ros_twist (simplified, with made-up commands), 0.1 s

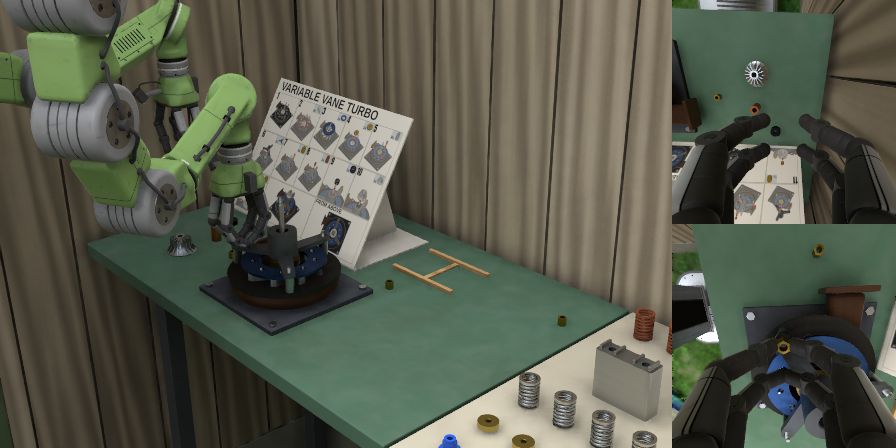R 425 7 100, 1 0 -100, 100 0 1, 6, tips 19 -11 145, 18 11 146, -18 5 143, -18 -5 143. L 479 297 186, 0 0 -100, -2 100 0, 29, tips 19 23 147, 18 -22 147, -18 -23 146, -18 23 147. Base. Camera -370 -1286 773, 56 72 -40, 78 -62 -3

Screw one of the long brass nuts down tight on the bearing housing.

right_twist: {linear: {x: 0.000, y: 0.000, z: 0.000}, angular: {x: 0.00, y: 0.00, z: 0.44}}
right_gripper: {position: 0.000}
right_thumb: {thumb_x: 0.000, thumb_y: -0.120, thumb_z: 0.070}
right_index: {index_x: 0.000, index_y: 0.180, index_z: 0.120}
right_middle: {middle_x: 0.000, middle_y: 0.140, middle_z: 0.100}
right_ring: {ring_x: 0.000, ring_y: -0.140, ring_z: 0.100}
left_twist: {linear: {x: 0.000, y: 0.000, z: 0.000}, angular: {x: 0.00, y: 0.00, z: 0.00}}
left_gripper: {position: 0.029}
left_thumb: {thumb_x: 0.000, thumb_y: 0.000, thumb_z: 0.000}
left_index: {index_x: 0.000, index_y: 0.000, index_z: 0.000}
left_middle: {middle_x: 0.000, middle_y: 0.000, middle_z: 0.000}
left_ring: {ring_x: 0.000, ring_y: 0.000, ring_z: 0.000}
cmd_vel: {linear: {x: 0.000, y: 0.000}, angular: {z: 0.00}}
